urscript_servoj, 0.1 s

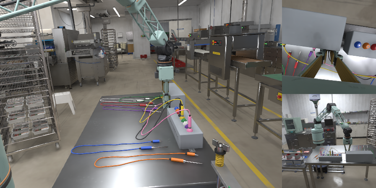R joints 51 66 72 0 41 39, 635 -742 68, 0 0 -100, -100 -1 0, 12. Torso joints 341. Base. Camera -519 -578 473, 96 -1 -27, -3 -100 -6
servoj([0.8881, 1.1561, 1.2654, 0.0047, 0.7180, 0.6727])
rq_move(237)
set_torso([0.341])
set_base([0.000, 0.000, 0.0000])

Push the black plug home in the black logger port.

servoj([0.8848, 1.1550, 1.2685, -0.0088, 0.7162, 0.6861])
rq_move(222)
